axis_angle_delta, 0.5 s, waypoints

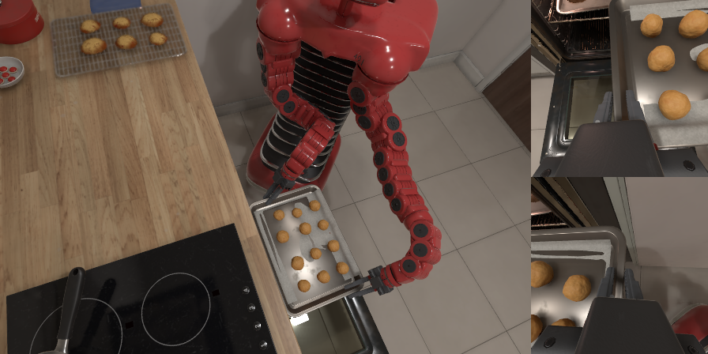R 509 8 305, 56 -25 -79, -67 -69 -26, 15. L 685 404 304, 47 -47 -74, -69 -72 2, 20. Camera 933 91 1382, -42 -11 -90, -42 90 9

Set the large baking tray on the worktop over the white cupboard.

right position: 0.1 0.1 9.7; rotation: -0.71 0.31 0.63 0.4; gripper: 0.0
left position: 0.1 -0.1 9.7; rotation: 0.48 -0.87 -0.09 1.0; gripper: 0.0
